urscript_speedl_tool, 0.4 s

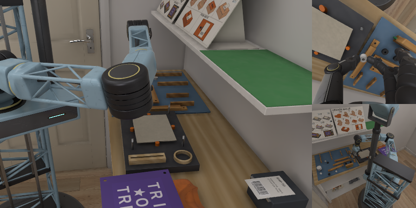R -43 505 1109, 7 100 6, -58 -1 82, 16, tips 0 -23 176, 30 95 176, 0 17 178, -30 105 172. Base. Camera 621, 2 45 89, 100 -4 0

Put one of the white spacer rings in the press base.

speedl(in_tool([-0.163, -0.154, 0.019, 0.08, -0.02, 0.74]), a=5)
rq_move(252)
set_thumb([0.000, 0.000, 0.000])
set_index([0.000, 0.000, 0.000])
set_middle([0.000, 0.000, 0.000])
set_ring([0.000, 0.000, 0.000])
set_base([0.000, 0.000, 0.000])
